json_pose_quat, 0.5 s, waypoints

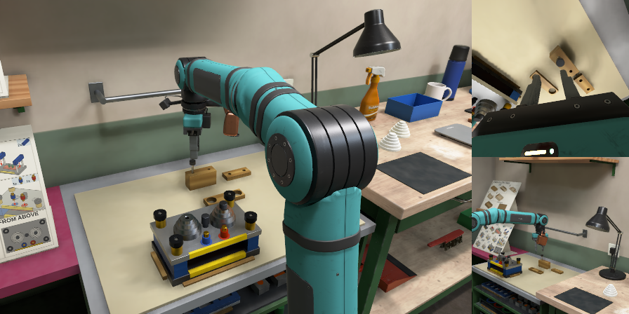R 678 -308 147, -1 0 -100, 64 -77 -1, 39. Camera 8 333 601, 56 -69 -45, -77 -64 4
{"arm": {"position": [0.678, -0.308, 0.147], "rotation": [0.002, -0.941, -0.339, 0.002], "gripper": 0.039}}

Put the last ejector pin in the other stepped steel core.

{"arm": {"position": [0.701, -0.321, 0.136], "rotation": [0.001, -0.941, -0.338, 0.001]}}
